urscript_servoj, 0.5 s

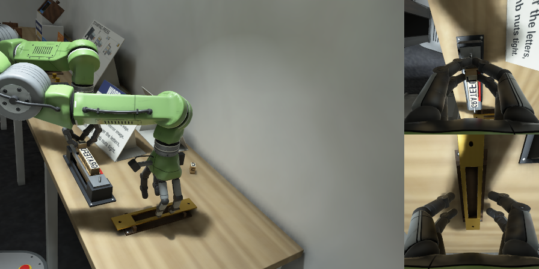R joints 1 7 42 45 142 116 27, 562 -208 57, 0 0 -100, -39 92 0, 60, tips 18 -38 147, 18 38 147, -18 38 146, -18 -38 147. L joints -31 -40 67 76 134 128 3, 343 41 85, 0 0 -100, 95 31 0, 0, tips 18 7 146, 18 -6 146, -18 -18 146, -18 18 146. Torso joints 783. Base. Camera 442 -907 600, 25 87 -43, 97 -19 18
servoj([0.0229, 0.1235, 0.7417, 0.7881, 2.4717, 2.0228, 0.4710]) # right
rq_move(134) # right
set_thumb([0.018, -0.038, 0.147]) # right
set_index([0.018, 0.038, 0.147]) # right
set_middle([-0.018, 0.038, 0.146]) # right
set_ring([-0.018, -0.038, 0.147]) # right
servoj([-0.5362, -0.7022, 1.1672, 1.3227, 2.3441, 2.2386, 0.0467]) # left
rq_move(255) # left
set_thumb([0.018, 0.007, 0.146]) # left
set_index([0.018, -0.006, 0.146]) # left
set_middle([-0.018, -0.018, 0.146]) # left
set_ring([-0.018, 0.018, 0.146]) # left
set_torso([0.783])
set_base([0.000, 0.000, 0.0000])

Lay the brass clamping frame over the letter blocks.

servoj([0.0214, 0.1435, 0.6960, 0.7784, 2.4987, 1.9720, 0.4993]) # right
rq_move(162) # right
set_thumb([0.018, -0.030, 0.145]) # right
set_index([0.018, 0.026, 0.145]) # right
set_middle([-0.018, 0.027, 0.145]) # right
set_ring([-0.018, -0.026, 0.145]) # right
servoj([-0.5401, -0.6877, 1.1597, 1.3098, 2.3492, 2.2310, 0.0380]) # left
rq_move(254) # left
set_thumb([0.018, 0.005, 0.145]) # left
set_index([0.018, -0.003, 0.144]) # left
set_middle([-0.018, -0.014, 0.145]) # left
set_ring([-0.018, 0.014, 0.145]) # left
set_base([0.000, 0.000, -0.0002])
